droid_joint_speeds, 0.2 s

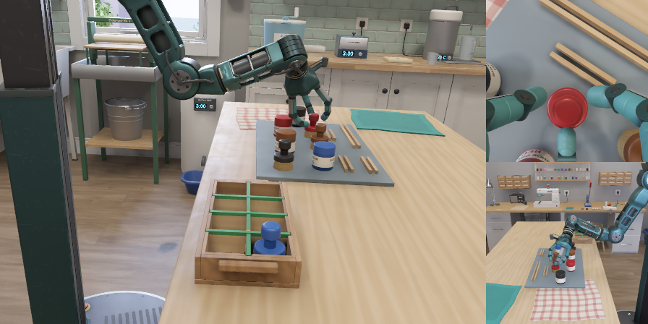R joints 19 20 94 56 -90 89, 586 -39 950, 47 12 -87, -21 -95 -24, 43, tips 0 -30 153, 26 15 153, -26 15 153. Torso joints 734. Base. Camera 35 -1094 1251, 30 89 -35, 95 -30 4

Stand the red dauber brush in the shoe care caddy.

[0.00, 0.00, 0.00, 0.00, 0.00, 0.00, 0.75, 0.000, 0.020, 0.000, -0.023, -0.013, -0.002, 0.021, -0.016, -0.001, 0.000, 0.000, 0.000, 0.00]
